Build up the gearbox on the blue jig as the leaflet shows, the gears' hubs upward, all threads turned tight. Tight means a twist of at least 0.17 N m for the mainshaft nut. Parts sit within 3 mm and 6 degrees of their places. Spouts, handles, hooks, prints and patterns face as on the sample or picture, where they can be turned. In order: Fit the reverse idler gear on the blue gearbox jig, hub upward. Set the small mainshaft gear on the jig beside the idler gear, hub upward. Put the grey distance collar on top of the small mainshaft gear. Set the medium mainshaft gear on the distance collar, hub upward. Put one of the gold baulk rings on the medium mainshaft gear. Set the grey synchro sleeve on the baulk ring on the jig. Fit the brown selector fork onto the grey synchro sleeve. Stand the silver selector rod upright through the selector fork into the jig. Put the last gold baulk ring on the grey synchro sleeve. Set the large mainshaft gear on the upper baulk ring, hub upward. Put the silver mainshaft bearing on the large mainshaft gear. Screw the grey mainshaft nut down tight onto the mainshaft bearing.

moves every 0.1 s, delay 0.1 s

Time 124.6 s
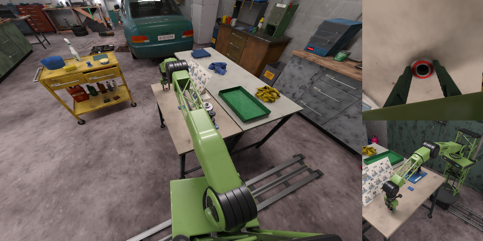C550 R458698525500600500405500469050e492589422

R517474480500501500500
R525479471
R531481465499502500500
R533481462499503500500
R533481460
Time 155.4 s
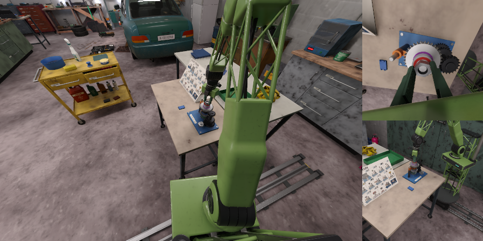C550 R547656422499600500573501431032e546493363

hold
hold
R500500500500508500495
R500500500500524500500
R500500500500536500500
R500500500500540500500
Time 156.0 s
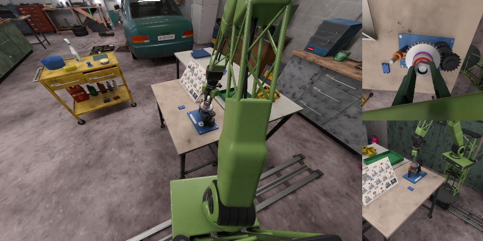C550 R547656422499600500561501420031e546493363

R500500500500541500500
R500500500500541500500
R500500500500541500500
R500500500500541500500
R500500500500541500500
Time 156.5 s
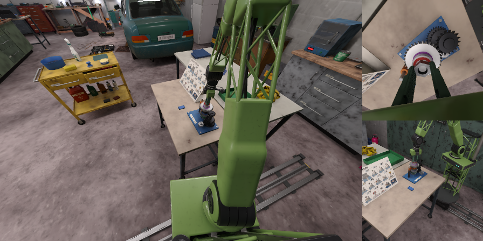C550 R547656422500600501481501402031e546493363

R500500500500541501500
R500500500500541501500
R500500501500541500500
R500500501500541500500
R500500501500541501500
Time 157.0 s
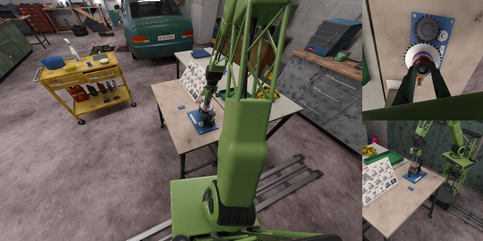C550 R547656422500600501418501443031e546493363

R500500501500541501500
R500500501500541501500
R500500501500541501500
R500500501500541501500
R500500501500541501500
